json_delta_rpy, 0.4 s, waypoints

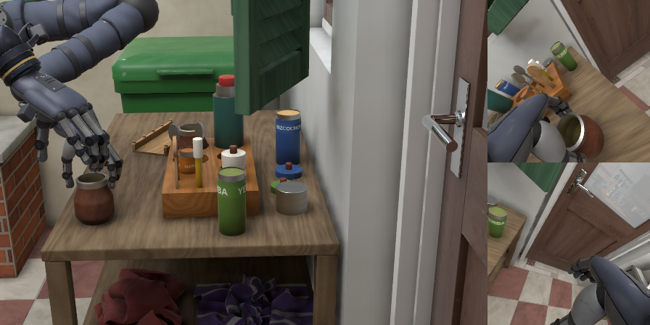R 500 -200 972, 0 0 -100, 100 -1 0, 87, tips 16 -4 125, 21 97 125, 4 98 125, -12 98 121, -28 98 106. L 375 70 815, 0 0 -100, -95 -30 0, 67, tips 15 -4 125, 24 -88 126, 6 -84 125, -10 -40 66, -22 -39 60. Base. Camera 1026 -1064 1321, -26 90 -35, 96 28 -1

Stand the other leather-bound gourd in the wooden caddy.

{"right": {"position": {"x": 0.1, "y": 0.1, "z": 0.0}, "rotation": {"roll": 0.1, "pitch": 0.0, "yaw": 0.1}, "thumb": {"thumb_x": -0.2, "thumb_y": -0.3, "thumb_z": 0.1}, "middle": {"middle_x": 0.1, "middle_y": 1.0, "middle_z": -0.1}, "ring": {"ring_x": 0.0, "ring_y": 0.2, "ring_z": 0.0}, "little": {"little_x": 0.0, "little_y": 0.6, "little_z": -0.4}}, "left": {"position": {"x": 0.0, "y": 0.0, "z": 0.1}, "grip": 0.58, "thumb": {"thumb_x": 0.0, "thumb_y": -3.8, "thumb_z": 0.0}, "index": {"index_x": 0.0, "index_y": 5.2, "index_z": 0.0}, "middle": {"middle_x": 0.0, "middle_y": 7.7, "middle_z": 0.1}, "ring": {"ring_x": 0.0, "ring_y": 0.1, "ring_z": -0.1}, "little": {"little_x": 0.2, "little_y": 0.0, "little_z": 0.1}}}
